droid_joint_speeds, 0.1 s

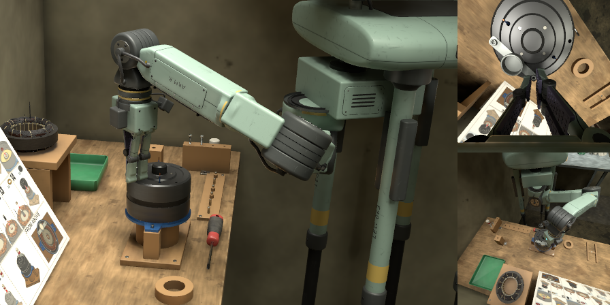R joints -64 108 65 113 63 105 103, 618 18 182, 0 0 -100, -34 94 0, 8. Torso joints 598. Base. Camera 954 1372 768, -34 -87 -36, -94 34 6

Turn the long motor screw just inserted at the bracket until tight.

[0.04, -0.01, -0.03, 0.00, 0.00, 0.03, 1.84, 0.95, -0.006, 0.000, 0.000, 0.00]
